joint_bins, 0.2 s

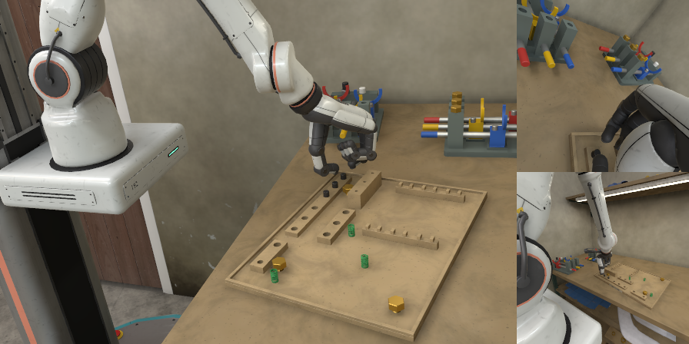R joints -7 22 128 88 24 -131, 549 159 33, 0 1 -100, 73 68 1, 9, tips 24 45 155, 25 89 157, 9 61 105, -14 58 94, -31 55 85. Torso joints 546. Base. Camera 798 -847 541, -36 83 -42, 93 34 -13

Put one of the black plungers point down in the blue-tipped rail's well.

128 130 128 134 128 121 17 128 128 128 128 128 128 128 128 128 128 128 128 128 128 128 128 128 128 128
